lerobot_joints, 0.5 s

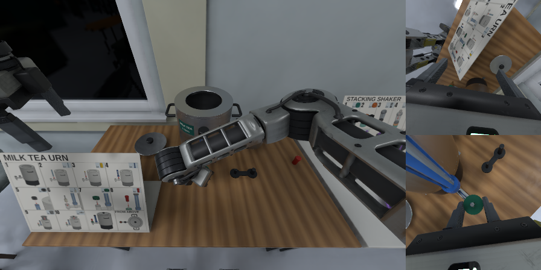R joints 83 0 -108 105 -119 100 145, 367 2 162, 42 -32 -85, -60 -80 1, 40. L joints 142 74 -121 117 -69 101 -29, 344 332 390, 0 0 -100, 94 35 0, 110. Torso joints 470. Base. Head 0 45. Camera 121 1 586, 71 0 -71, 1 -100 0
{"right_j1.pos": 83.2, "right_j2.pos": -0.3, "right_j3.pos": -108.4, "right_j4.pos": 104.6, "right_j5.pos": -119.5, "right_j6.pos": 100.4, "right_j7.pos": 145.1, "right_grip.pos": 36, "left_j1.pos": 142.1, "left_j2.pos": 73.7, "left_j3.pos": -121.4, "left_j4.pos": 116.8, "left_j5.pos": -69.3, "left_j6.pos": 101.0, "left_j7.pos": -28.5, "left_grip.pos": 100, "t1.pos": 470.3, "forward.pos": 0.0, "left.pos": 0.0, "turn_left.pos": 0.0, "pan.pos": 0.4, "tilt.pos": 45.0}

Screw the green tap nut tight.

{"right_j1.pos": 83.4, "right_j2.pos": -5.8, "right_j3.pos": -107.5, "right_j4.pos": 90.1, "right_j5.pos": -105.5, "right_j6.pos": 104.1, "right_j7.pos": 164.3, "right_grip.pos": 24, "left_j1.pos": 142.1, "left_j2.pos": 73.7, "left_j3.pos": -121.4, "left_j4.pos": 116.8, "left_j5.pos": -69.2, "left_j6.pos": 101.0, "left_j7.pos": -28.5, "left_grip.pos": 100, "t1.pos": 470.3, "forward.pos": 0.0, "left.pos": 0.0, "turn_left.pos": 0.0, "pan.pos": 0.3, "tilt.pos": 44.9}
